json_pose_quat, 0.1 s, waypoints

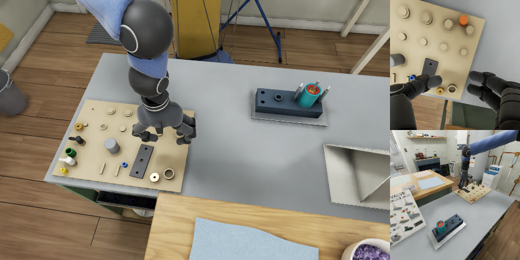R 897 -369 105, 0 1 -100, 22 97 1, 52, tips 0 -38 162, 15 37 163, -15 37 163. Base. Camera 1214 -357 704, -47 11 -88, 26 96 -2
{"arm": {"position": [0.897, -0.369, 0.105], "rotation": [0.001, -0.112, -0.994, -0.004], "gripper": 0.052, "thumb": [0.000, -0.038, 0.162], "index": [0.015, 0.037, 0.163], "middle": [-0.015, 0.037, 0.163]}, "base": [0.000, 0.000, 0.000]}

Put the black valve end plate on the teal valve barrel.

{"arm": {"position": [0.905, -0.454, 0.075], "rotation": [-0.004, -0.229, -0.973, -0.002], "gripper": 0.053, "index": [0.015, 0.037, 0.164]}, "base": [0.000, 0.000, 0.001]}
